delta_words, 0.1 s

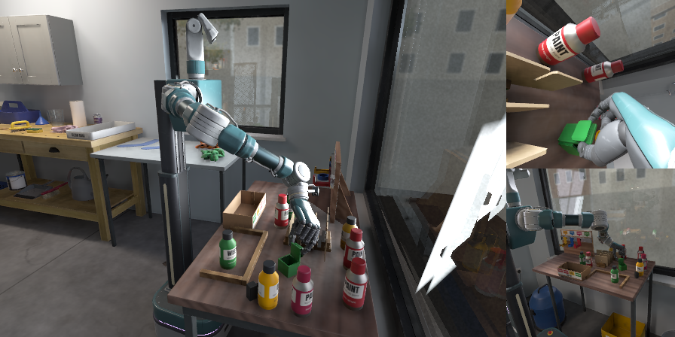R 143 485 741, -36 90 -25, 57 0 -82, 23, tips 15 20 124, 15 71 125, 7 45 63, -10 42 56, -22 41 51. Base. Camera 560, 0 31 95, 100 -2 0

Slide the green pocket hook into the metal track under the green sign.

R right 0 open 2t500498500i500502500m500500500r500499500l500500500 B500500500
